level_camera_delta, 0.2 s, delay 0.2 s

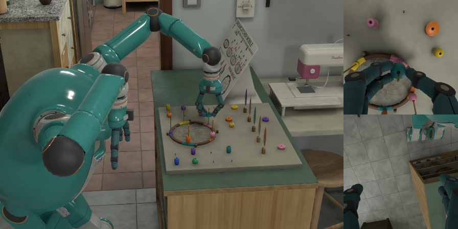R -156 771 1231, 0 100 0, 9 0 100, 126, tips 0 -75 146, 12 74 147, -12 74 147. L 144 912 1727, 0 100 0, 95 0 -32, 19, tips 0 16 145, 12 -20 147, -12 -19 147. Base. Camera 1826, 0 47 88, 100 1 0

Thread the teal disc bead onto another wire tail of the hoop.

R500500500 L500534499500500500485t500493497i500507498m500505498
